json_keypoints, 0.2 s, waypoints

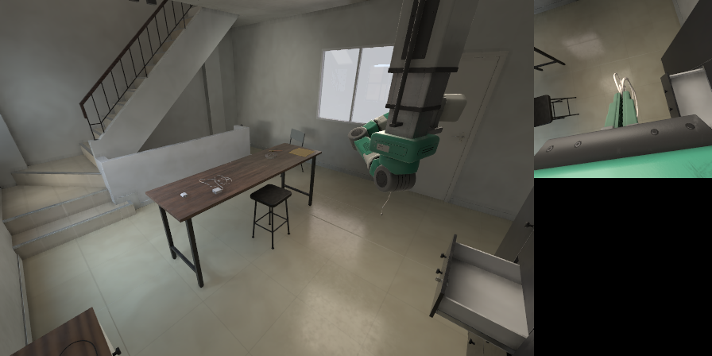R 533 203 1517, 51 15 -85, 28 -96 0, 3. Base. Camera -894 -446 1864, 47 77 -43, 85 -52 -1
{"arm": {"points": [472.0, 186.0, 1618.3, 529.9, 214.6, 1516.5, 536.3, 192.3, 1516.5]}, "base": [0.0, 0.0, 0.000]}

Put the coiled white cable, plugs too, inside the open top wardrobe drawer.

{"arm": {"points": [471.5, 186.5, 1618.3, 529.9, 213.5, 1516.4, 535.5, 193.8, 1516.5]}, "base": [16.1, -53.9, -0.087]}
